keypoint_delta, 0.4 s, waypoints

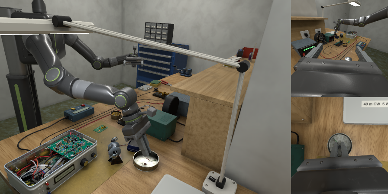R 29 428 528, 41 89 -21, -45 0 -89, 9. L -68 270 1235, 3 7 -100, -100 4 -3, 110. Camera 478, 2 38 93, 100 -6 0

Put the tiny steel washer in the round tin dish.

R513520502499500497503500505 L500500500500500500500500500
